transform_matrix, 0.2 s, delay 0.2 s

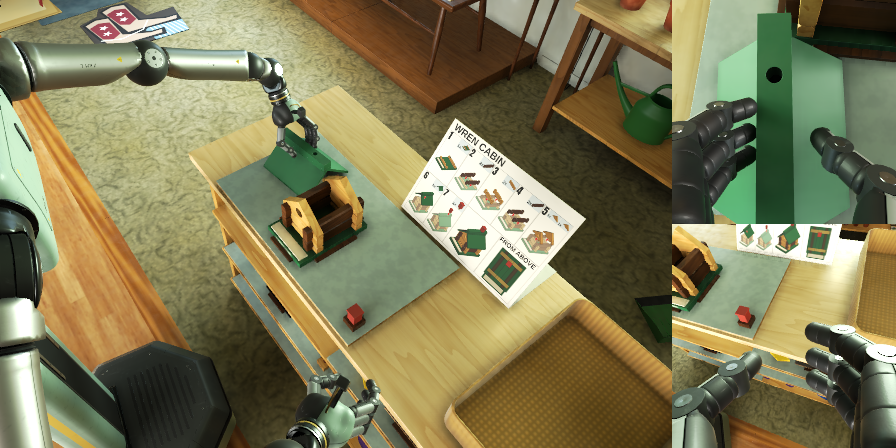R 476 -507 298, 69 41 -59, 51 -86 0, 36, tips 0 -28 144, 23 26 146, 0 26 147, -23 26 146. L 728 252 107, 16 -49 -86, -98 -21 -6, 44, tips 0 32 145, 23 -30 146, 0 -30 147, -23 -30 146. Base. Camera 291 -772 1181, 29 54 -79, 89 -46 2
right matrix: 0.505 0.514 0.694 0.476 0.304 -0.858 0.414 -0.507 0.808 0.002 -0.589 0.298; gripper: 0.036; thumb: 0.000 -0.028 0.144; index: 0.023 0.026 0.146; middle: 0.000 0.026 0.147; ring: -0.023 0.026 0.146
left matrix: 0.148 -0.976 0.160 0.728 -0.845 -0.209 -0.493 0.252 0.515 -0.063 -0.855 0.107; gripper: 0.044; thumb: 0.000 0.032 0.145; index: 0.023 -0.030 0.146; middle: 0.000 -0.030 0.147; ring: -0.023 -0.030 0.146
base: 0.000 0.000 0.000

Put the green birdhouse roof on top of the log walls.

right matrix: 0.505 0.514 0.693 0.476 0.303 -0.858 0.415 -0.509 0.808 0.000 -0.589 0.297; index: 0.023 0.025 0.146; middle: 0.000 0.025 0.146; ring: -0.023 0.025 0.146
left matrix: 0.148 -0.976 0.160 0.728 -0.844 -0.209 -0.493 0.251 0.515 -0.062 -0.855 0.107; gripper: 0.043; thumb: 0.000 0.031 0.145; middle: 0.000 -0.030 0.146; ring: -0.023 -0.029 0.146
